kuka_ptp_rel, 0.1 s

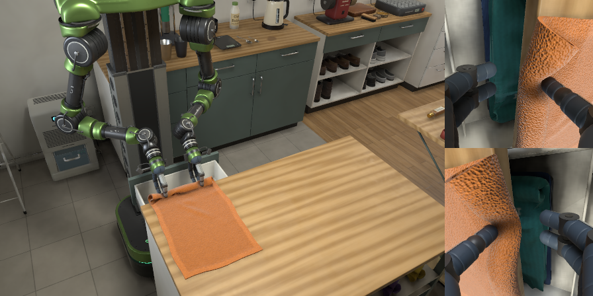R joints -49 -29 120 -61 -54 -109, 370 -77 812, 45 -1 -89, -89 0 -45, 43, tips 0 -31 145, 12 30 147, -12 29 147. L joints -45 -30 120 -57 -50 -113, 375 83 812, 43 -1 -90, 90 -1 43, 46, tips 0 32 145, 12 -31 147, -12 -31 147. Torso joints 617. Base. Camera 1425 -376 1901, -69 37 -62, 46 89 2

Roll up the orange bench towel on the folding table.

R: PTP_REL {A1 -1.51, A2 -0.51, A3 -1.10, A4 -4.57, A5 0.13, A6 4.43}
R: GRIP(42.4)
L: PTP_REL {A1 -1.43, A2 -0.58, A3 -1.04, A4 -4.82, A5 0.50, A6 4.71}
L: GRIP(45.3)
L: SET_thumb({thumb_x 0.0, thumb_y -1.1, thumb_z 0.0})
L: SET_index({index_x 0.0, index_y 1.3, index_z 0.0})
L: SET_middle({middle_x 0.0, middle_y 1.3, middle_z 0.0})
